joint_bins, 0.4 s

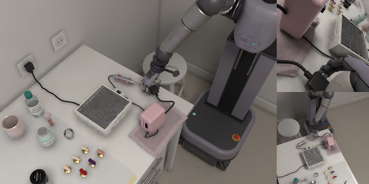R joints 128 -9 -24 123 -52 22 76, 416 -259 46, -21 14 -97, 87 -43 -25, 31, tips 14 16 105, 20 60 105, 5 60 106, -8 36 47. Torso joints 728. Camera 1057 131 1029, -48 -36 -80, -59 81 -1

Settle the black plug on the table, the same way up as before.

121 149 118 128 120 172 105 51 128 128 128 128 128 128 128 128 128 128 128 128 128
